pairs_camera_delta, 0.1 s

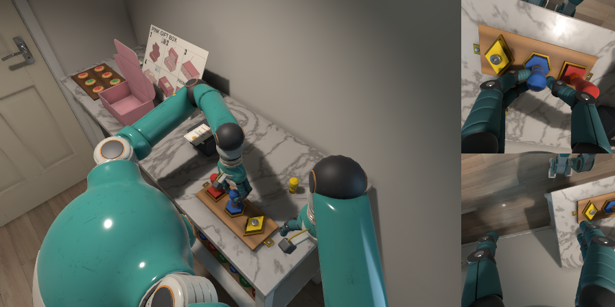R 158 200 575, 6 69 72, -52 -60 61, 126, tips 0 -75 146, 12 74 147, -12 74 147. L 9 121 910, 5 70 72, -80 -40 45, 22, tips 0 19 145, 12 -19 146, -12 -20 146. Base. Camera 1702, -6 -69 -72

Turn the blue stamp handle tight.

R: position x=+0 y=+0 z=+0 index index_x=+0 index_y=+0 index_z=+0 middle middle_x=+0 middle_y=+0 middle_z=+0 | L: position x=+0 y=+0 z=+0 rotation rx=+0.0 ry=-0.2 rz=-0.2 grip=-14 thumb thumb_x=+0 thumb_y=-5 thumb_z=-2 index index_x=+0 index_y=+4 index_z=-1 middle middle_x=+0 middle_y=+4 middle_z=-1 | base forward=+0 left=+0 turn_left=+0.0
